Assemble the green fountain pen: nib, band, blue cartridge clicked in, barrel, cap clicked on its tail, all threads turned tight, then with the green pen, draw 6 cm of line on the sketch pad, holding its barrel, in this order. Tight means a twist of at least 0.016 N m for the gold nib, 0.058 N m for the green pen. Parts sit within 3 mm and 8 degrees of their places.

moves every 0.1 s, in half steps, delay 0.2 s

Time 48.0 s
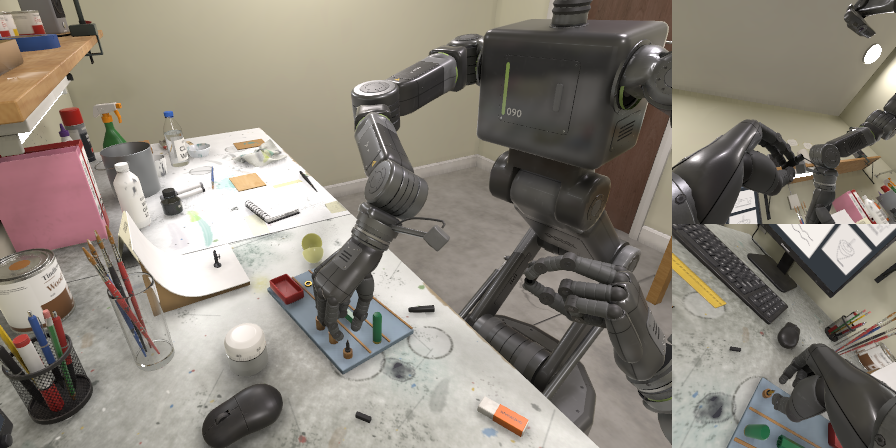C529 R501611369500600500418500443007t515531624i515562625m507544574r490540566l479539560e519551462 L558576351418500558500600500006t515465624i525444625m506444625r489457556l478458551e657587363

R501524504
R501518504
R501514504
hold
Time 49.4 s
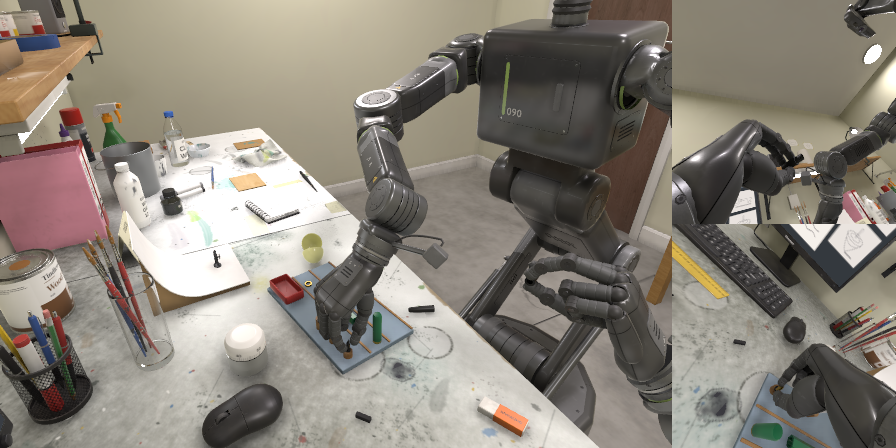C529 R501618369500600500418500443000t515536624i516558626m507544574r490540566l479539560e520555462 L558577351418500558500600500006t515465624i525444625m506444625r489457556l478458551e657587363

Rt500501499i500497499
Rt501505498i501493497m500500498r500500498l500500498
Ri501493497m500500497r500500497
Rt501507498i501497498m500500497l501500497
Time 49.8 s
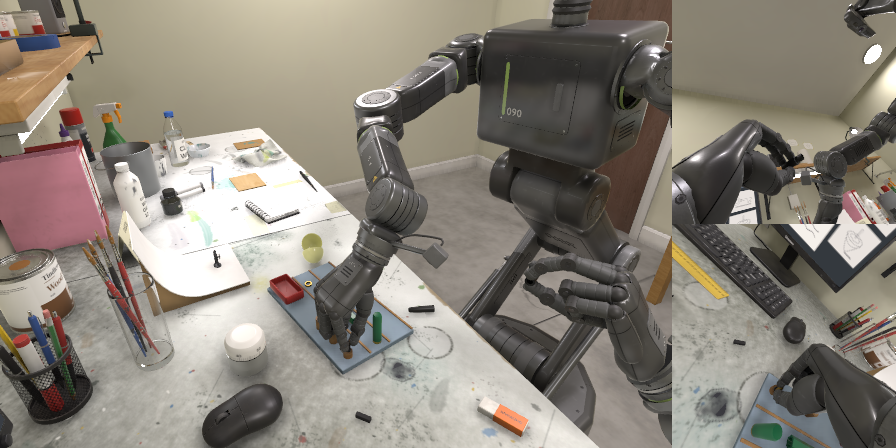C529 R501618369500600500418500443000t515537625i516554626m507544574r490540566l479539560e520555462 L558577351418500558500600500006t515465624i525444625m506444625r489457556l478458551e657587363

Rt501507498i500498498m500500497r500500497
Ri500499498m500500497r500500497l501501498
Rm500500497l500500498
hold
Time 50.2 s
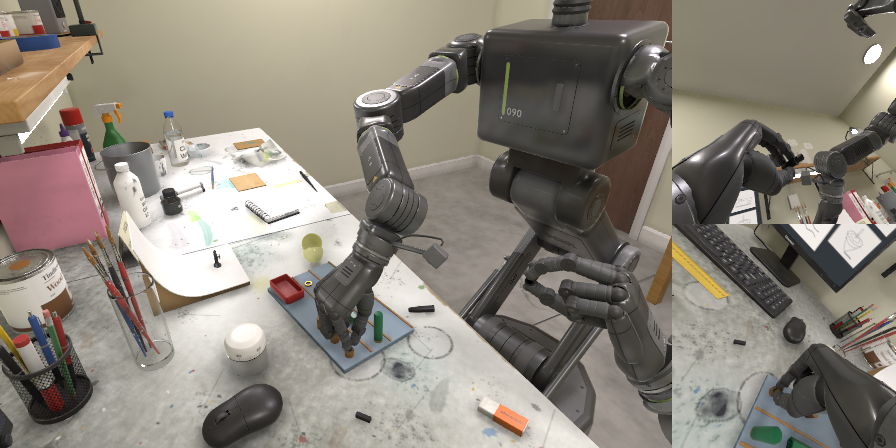C529 R501618369500600500418500443000t515535625i517552626m507544570r490540562l479539556e520555462 L558577351418500558500600500006t515465624i525444625m506444625r489457556l478458551e657587363

Ri501496498m500500498r500501498l500501498
Ri501495499
R501490502
R501484502r500501499
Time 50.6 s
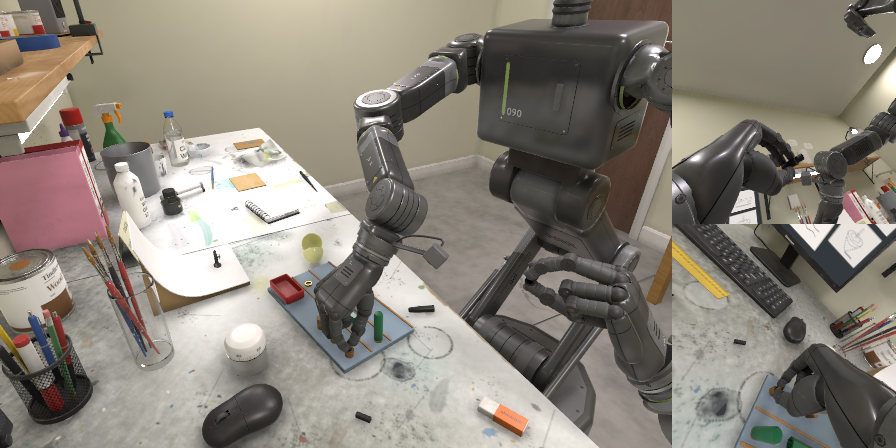C529 R501618369500600500418500443000t515538624i516555625m507544567r490540560l479540554e520556462 L558577351418500558500600500006t515465624i525444625m506444625r489457556l478458551e657587363

R501478502
R500476504
R500466504
R499456503
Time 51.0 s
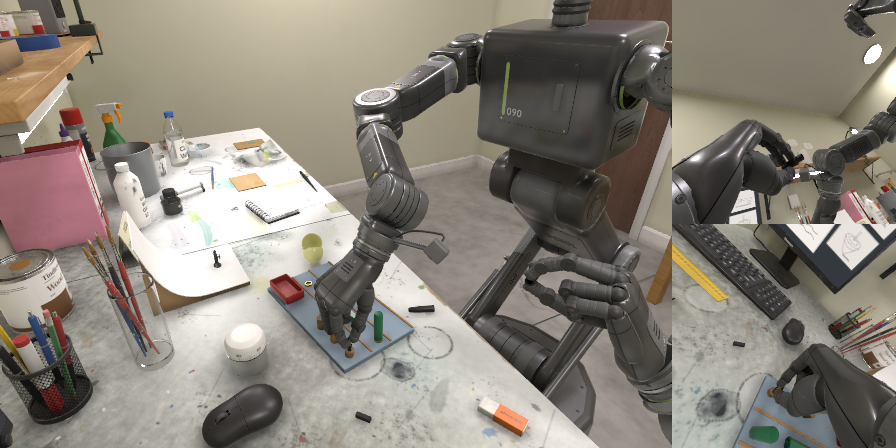C529 R501616369500600500418500443000t515538624i517555626m507544567r490541559l479541553e520555462 L558577351418500558500600500006t515465624i525444625m506444625r489457556l478458551e657587363

R501466502
R501482502
hold
hold
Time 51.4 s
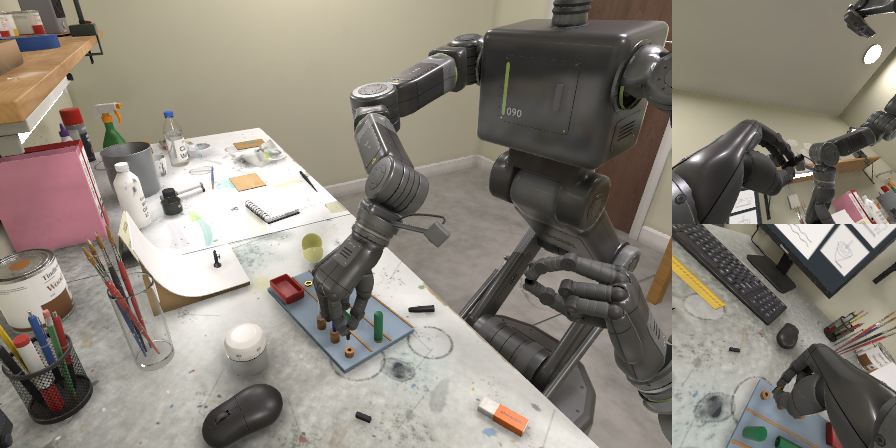C529 R501610369500600500418500443000t515538624i517555626m507544567r490541559l479541553e519552463 L558577351418500558500600500006t515465624i525444625m506444625r489457556l478458551e657587363

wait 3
R506462528502490499500
R509426552502480499500
R510400571499472498500e433450579
R511400575501470497500e442448579 L497496510497500503500
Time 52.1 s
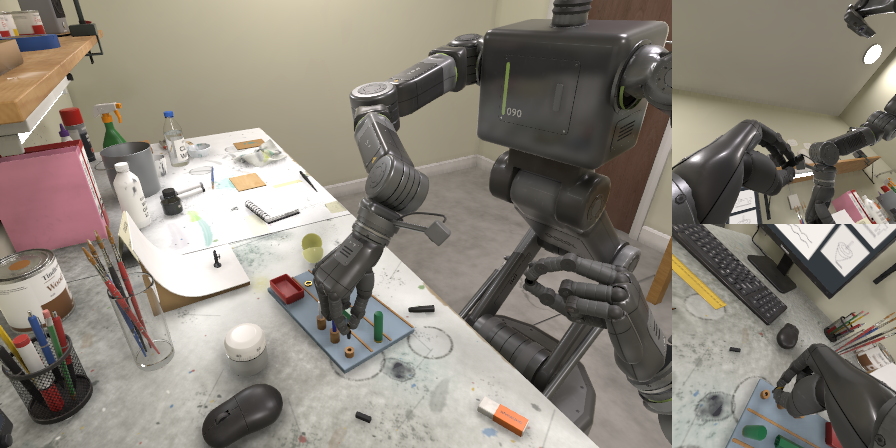C529 R501608370500600500419500442000t515538624i517555626m507544567r490541559l479541553e517551464 L558577351418500558500600500006t515465624i525444625m506444625r489457556l478458551e657587363

R512398572501470497500e452448578 L485502529481498512500
R514400570501472497500e462452570 L469510554464496522500
R512400570500472496500e467454572 L455516575448494532500
R513404574502472495500 L449516586441492537500
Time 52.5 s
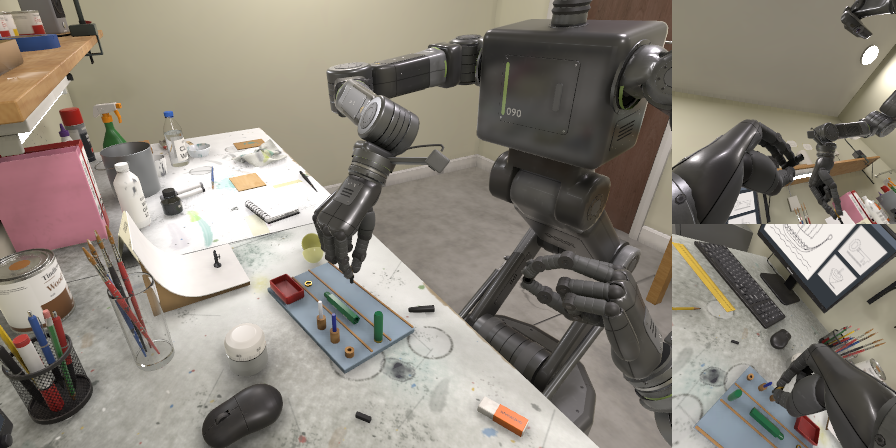C529 R503590383501600500431501428000t515538624i517555626m507544567r490541559l479541553e506542479 L557577353418500557498600496006t515465624i525444625m506444625r489457556l478458551e656588363

R513418579501474497500 L448514588438492539500
R515438584501478497500 L447516591437492537500
R515472580 L448518590437492537500
R512498566 L448518590437494537500
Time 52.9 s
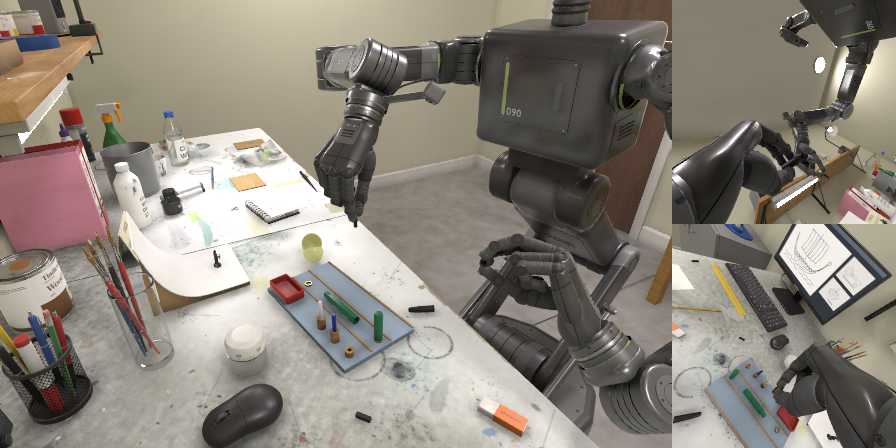C529 R505572396502600501445502417000t515538624i517555626m507544567r490541559l479541553e500534493 L548580367415502553477589461006t515465624i525444625m506444625r489457556l478458551e648591365

R507512540 L450518587437494537500
R503512518 L449516586439492536500
R501512504 L449518586439492538500
R503516501 L448516584441492537500
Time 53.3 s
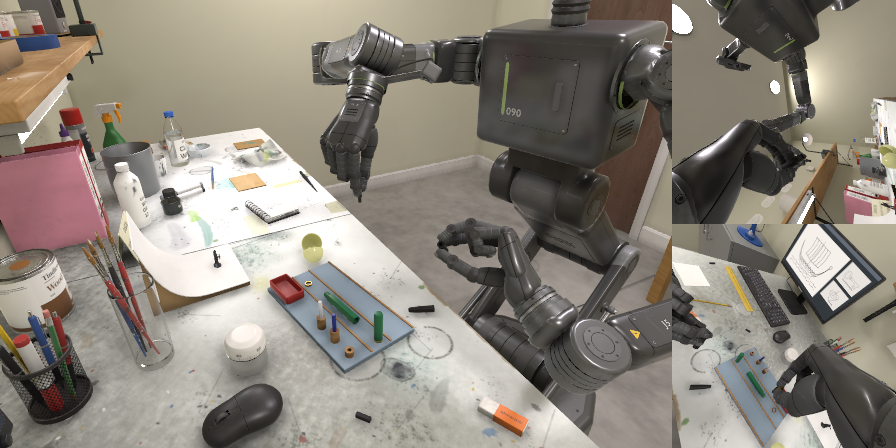C529 R507570409503600501449503414000t515538624i517555626m507544567r490541559l479541553e497534505 L537584384412502548462558428006t515465624i525444625m506444625r489457556l478458551e640593367

L445512576449494530500
L443508564463496520500
L440504550481498512500
R501498502 L438502540
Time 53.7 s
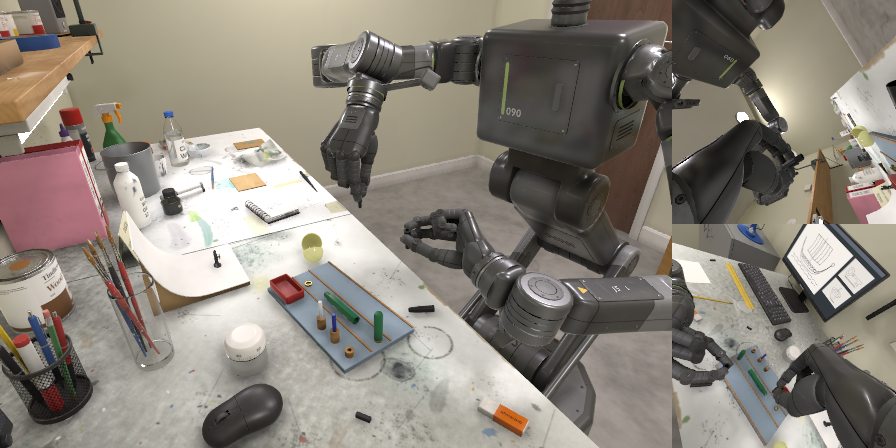C529 R508573409503600502449503414000t515538624i517555626m507544567r490541559l479541553e497535505 L527587399410499543457517411006t515465624i525444625m506444625r489457556l478458551e634595369

L436498535498500501500
L441496531
L462496523
hold
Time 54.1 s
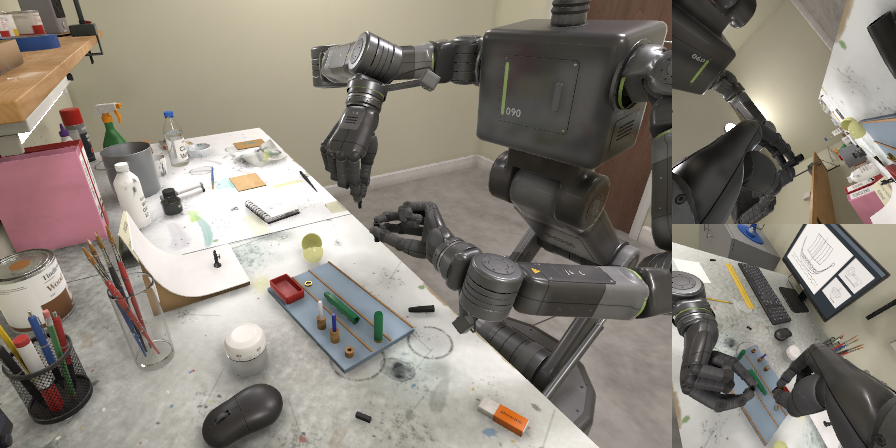C529 R507573409503600502449503414000t515538624i517555626m507544567r490541559l479541553e497535505 L515588407410498543457507410006t515465624i525444625m506444625r489457556l478458551e623595372

hold
hold
hold
hold
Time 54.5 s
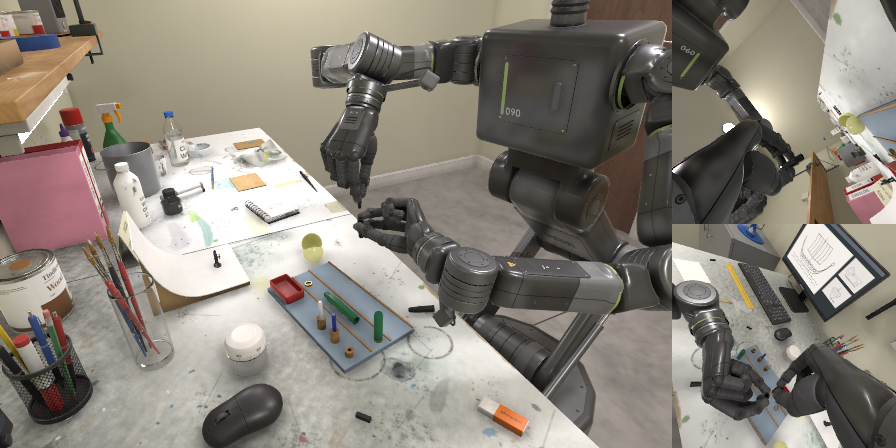C529 R507573409503600502449503414000t515538624i517555626m507544567r490541559l479541553e497535505 L510588410410498543457507410006t515465624i525444625m506444625r489457556l478458551e618595373

hold
L502498499
R502498499
hold
L502498499
hold
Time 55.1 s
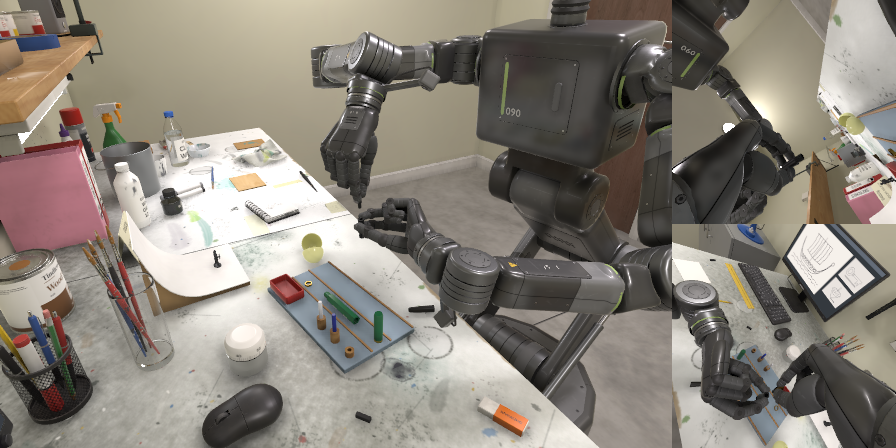C529 R507573409503600502449503414000t515538624i517555626m507544567r490541559l479541553e497535505 L510588410410498543457507410006t515465624i525444625m506444625r489457556l478458551e618595373

hold
R502506506493500498500
R504516509488500496500
R504520509
R505518507
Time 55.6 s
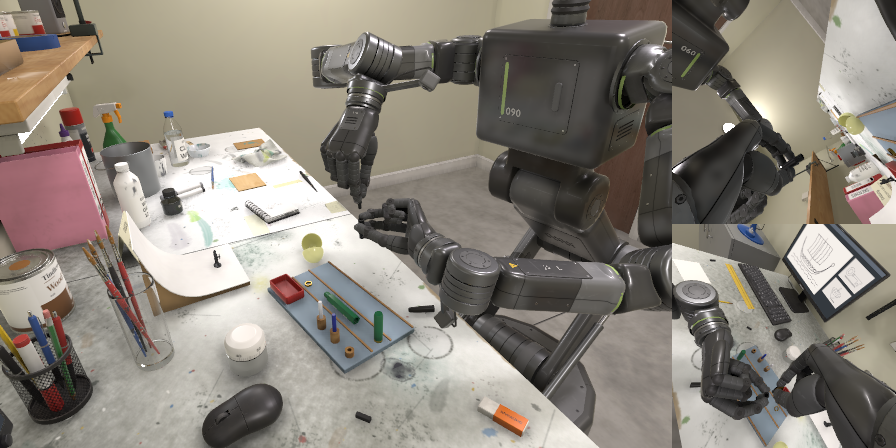C529 R508573409504600500449502414000t515538624i517555626m507544567r490541559l479541553e497536505 L510588409410498543457507410006t515465624i525444625m506444625r489457556l478458551e618595373

R503512501
R503510501
R503508501
R501506502
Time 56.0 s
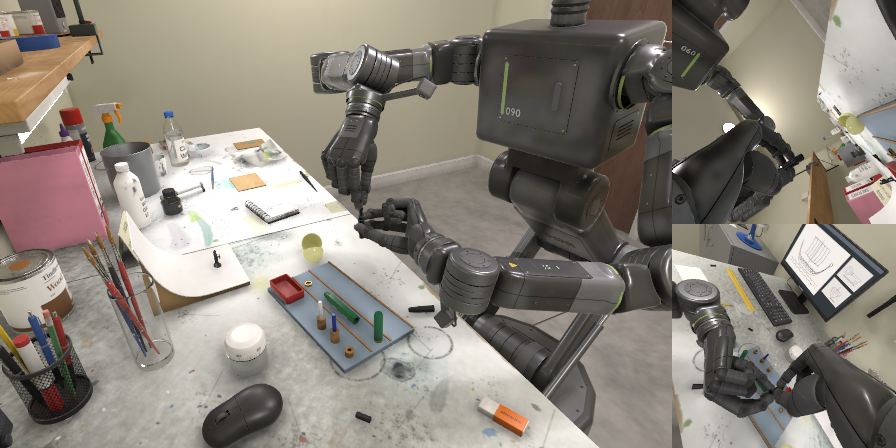C529 R508577410505600496449499414000t515538624i517555626m507544567r490541559l479541553e497539509 L510588409410498543457507410006t515465624i525444625m506444625r489457556l478458551e618595373

R501504502e499496503
R501504502
R503504501
R503504501
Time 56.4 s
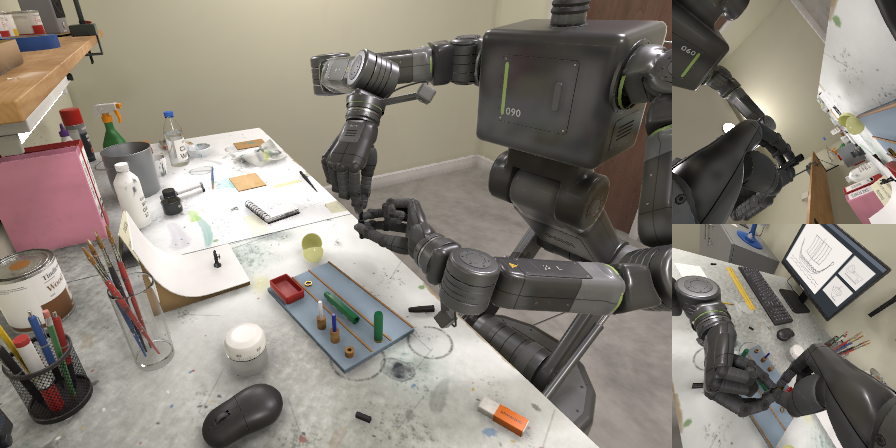C529 R508579410505600496449500414000t515538624i517555626m507544567r490541559l479541553e497540509 L510588409410498543457507410006t515465624i525444625m506444625r489457556l478458551e618595373

R503502501
hold
hold
hold
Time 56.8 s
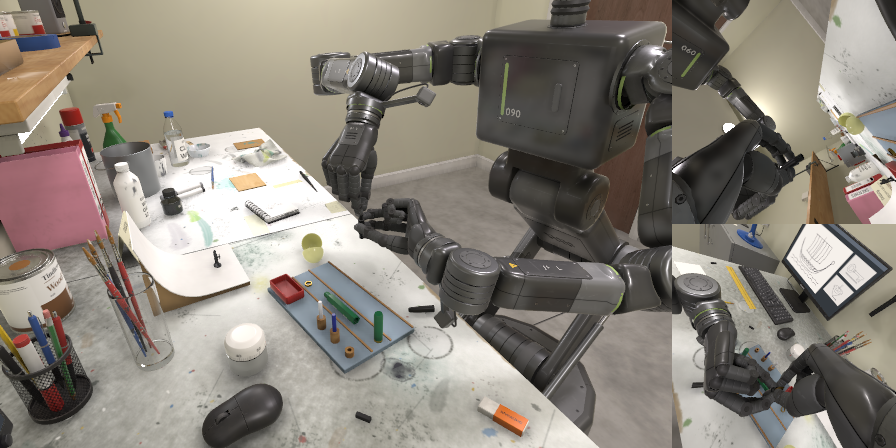C529 R508580410505600496449500414000t515538624i517555626m507544567r490541559l479541553e497540509 L510588409410498543457507410006t515465624i525444625m506444625r489457556l478458551e618595373

R502500499
R502500499499494498500
R502500499499464498500 Lt501485495
R500498500499430496500
R498498501499408496500
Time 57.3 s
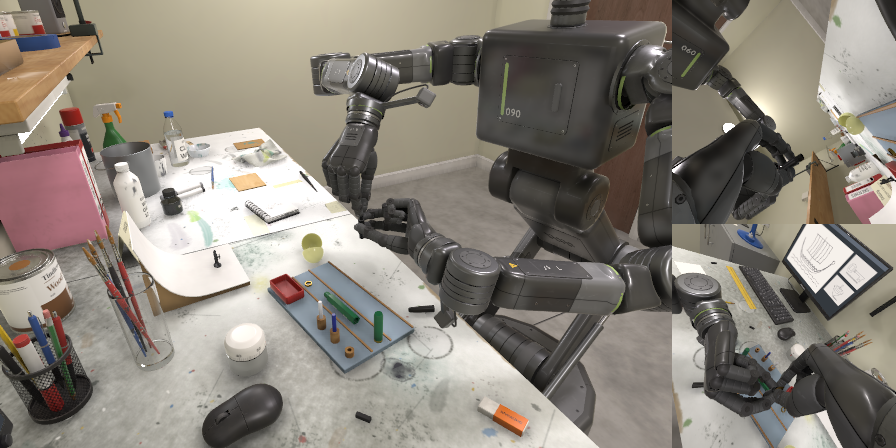C529 R508580410506600496450500413000t515538624i517555626m507544567r490541559l479541553e497540509 L510588409410498543457507410006t515465624i525444625m506444625r489457556l478458551e618595373

R497498499496402495500
R501498497496398495500
R503498497496396495500
R504498499496394495500
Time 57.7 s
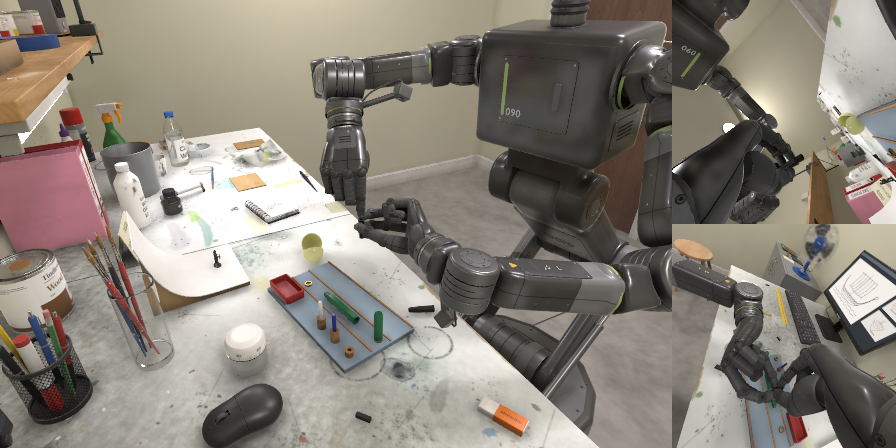C529 R508580410509600500499500400000t515538624i517555626m507544567r490541559l479541553e497543511 L510588409410498543457507410006t515465624i525444625m506444625r489457556l478458551e618595373

R504498499496396495500
R506498498496396495500e528492393
R506496498498396494500
R504496499499394496500
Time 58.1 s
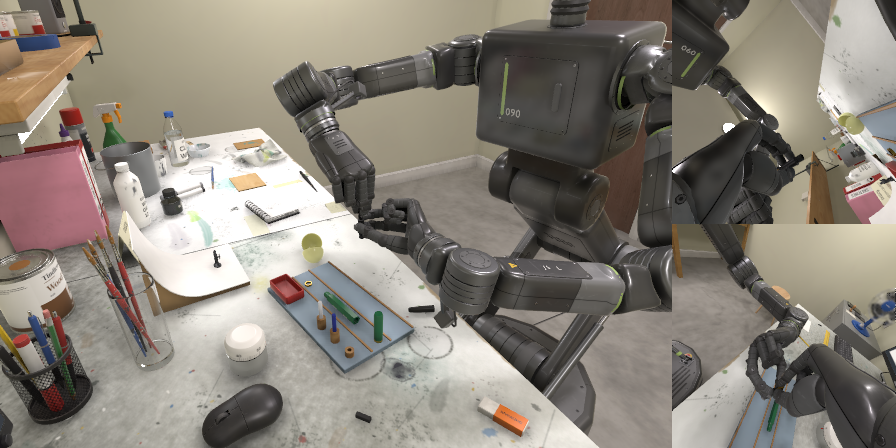C529 R508580409511599505562497422000t515538624i517555626m507544567r490541559l479541553e499547498 L510588409410498543457507410006t515465624i525444625m506444625r489457556l478458551e618595373

R504498499497398497500
R504500500497426499500
R503504503500464500500
R500504504501490502500
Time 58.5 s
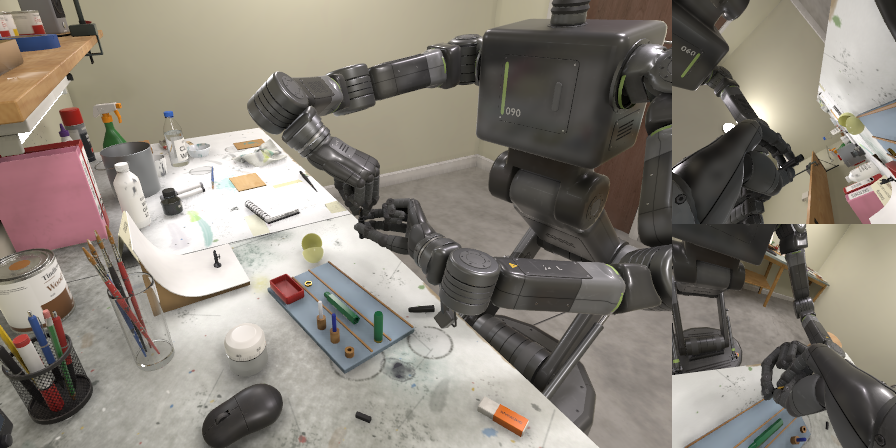C529 R508580409510599510597493478000t515538624i517554626m507544567r490541559l479541553e508543475 L510588409410498543457507410006t515465624i525444625m506444625r489457556l478458551e618595373

R498502505501502502500
R500500504501532504500
R500500504502572506500e447524593
R498500505502602506500
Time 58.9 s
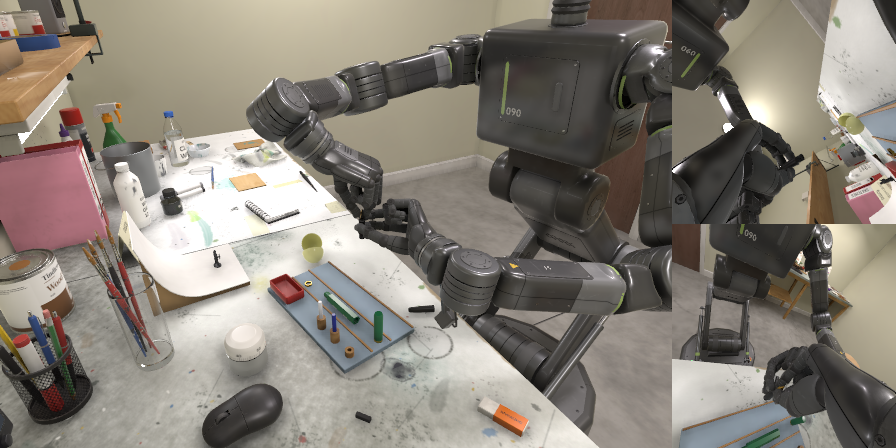C529 R508581409509599511599492494000t515538624i517554626m507544567r490541559l479541553e512542469 L510588409410498543457507410006t515465624i525444625m506444625r489457556l478458551e618595373

R497498508501612504500e445522638
R498498507501614504500t500504499i501494498
R500500504501616504500
R501500504500610506500
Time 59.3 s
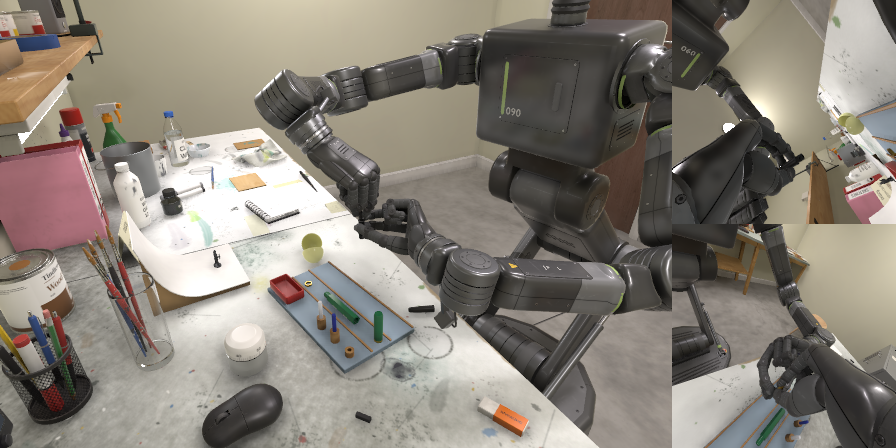C529 R508581409510599508582496442000t515538624i517554626m507544567r490541559l479541553e502546489 L510588409410498543457507410006t515465624i525444625m506444625r489457556l478458551e618595373

R501498504500604506500
R503498503500600504500
R503498503501598504500
R505500502501600504500
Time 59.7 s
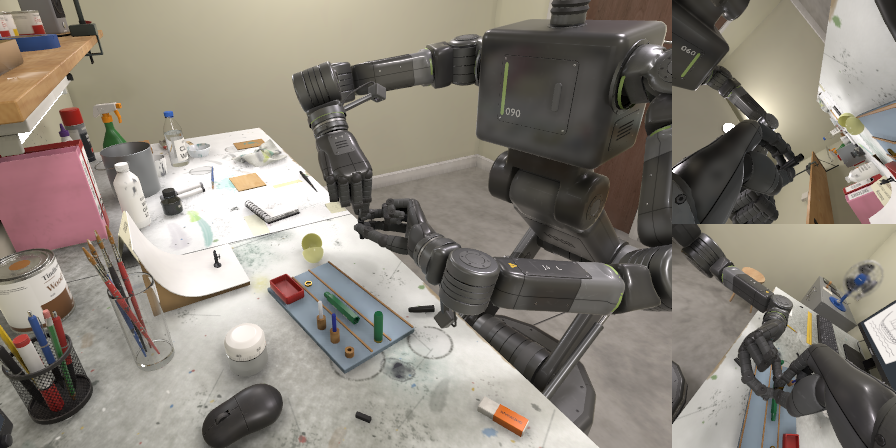C529 R508581410510600502523499403000t515538624i517554625m507544567r490541559l479541553e497545508 L510588410410498543457507410006t515465624i525444625m506444625r489457556l478458551e618595373

R505500502502602506500
R504500500502606506500t504505499i500495498
R504500500502612506500t506505499
R504500500502614506500
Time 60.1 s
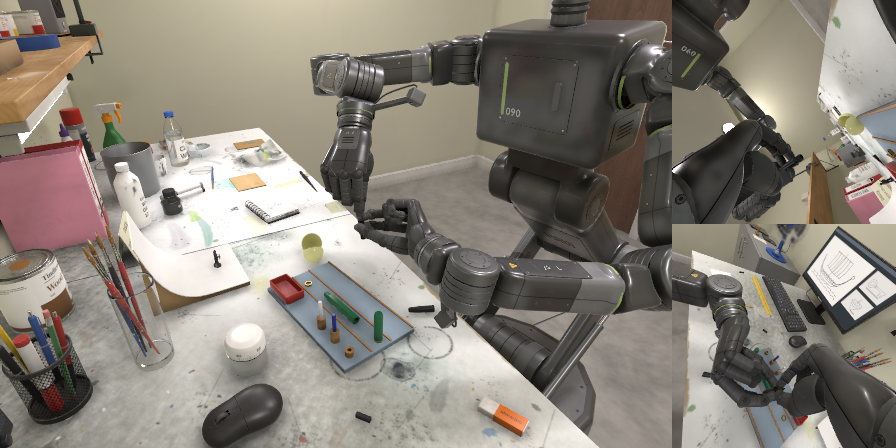C529 R508581410506600497460500408000t512537624i517554625m507544567r490541559l479541553e497540511 L510588409410498543457507410006t514465624i524445625m507444625r489457556l478458551e618595373

R506500500502616506500t504504499 Lt503484495
R507500502504614505500e534478387
R507500502506614504500e541446388
R505500502507614506500e551416393
